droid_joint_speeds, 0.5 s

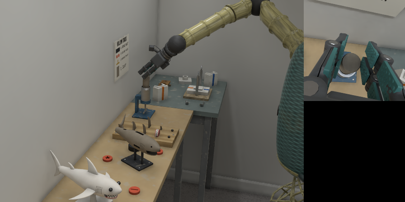R joints 126 42 46 108 62 48 80, 877 -229 233, 70 -2 -71, -1 -100 1, 33. Torso joints 653. Camera 117 1463 808, 36 -86 -37, -92 -40 3

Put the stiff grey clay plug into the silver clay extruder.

[-0.09, -0.01, -0.02, 0.00, -0.14, -0.02, 0.11, 0.74, 0.000]
